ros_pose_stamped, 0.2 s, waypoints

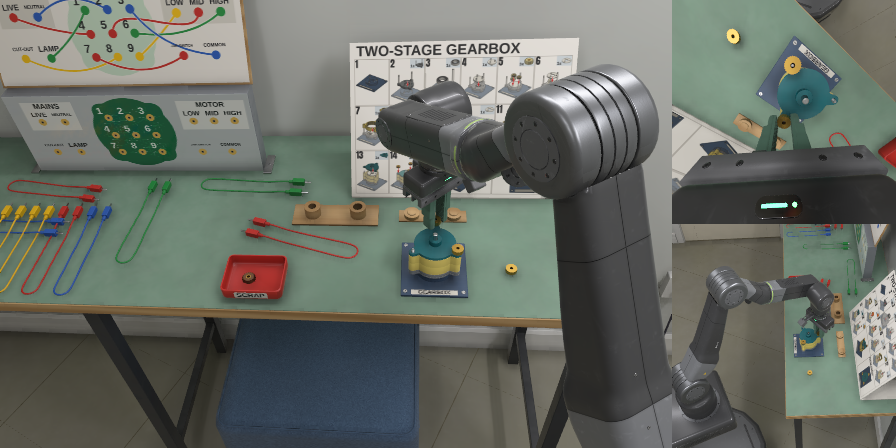R 600 21 91, 0 0 -100, -33 94 0, 18. Base. Camera -88 352 861, 68 -15 -71, -29 -95 -8
pose: {position: {x: 0.5996, y: 0.0214, z: 0.0914}, orientation: {x: 0.168, y: -0.986, z: 0.000, w: 0.002}}
gripper: {position: 0.0184}
base: {forward: 0.0000, left: 0.0000, turn_left: 0.000}

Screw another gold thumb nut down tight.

pose: {position: {x: 0.5995, y: 0.0214, z: 0.0907}, orientation: {x: -0.093, y: -0.996, z: 0.000, w: 0.002}}
gripper: {position: 0.0002}
base: {forward: -0.0001, left: 0.0000, turn_left: 0.000}
